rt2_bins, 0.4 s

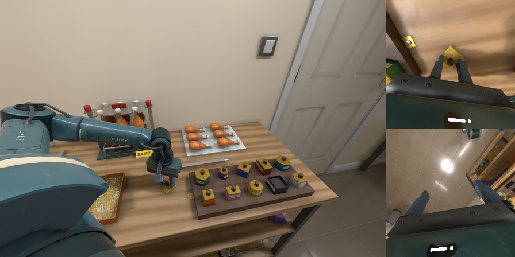R 330 -399 330, 0 0 -100, 0 100 0, 110. L 345 336 24, -1 0 -100, -35 94 0, 32. Base. Head 34 34. Camera 102 50 524, 68 46 -57, 56 -83 0

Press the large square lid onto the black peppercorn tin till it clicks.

0 128 128 128 128 128 128 0 128 128 128 128 128 128 255 128 128 128 128 128
